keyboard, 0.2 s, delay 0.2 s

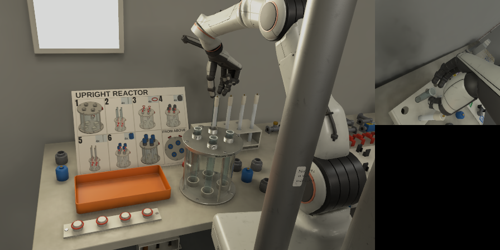R 151 399 1197, 0 100 0, 70 0 71, 37, tips 21 37 176, 34 96 178, 9 96 178, -14 57 93, -30 56 85. Base. Camera 642, 3 42 91, 100 -7 0

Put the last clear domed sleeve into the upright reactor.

> f6 w1
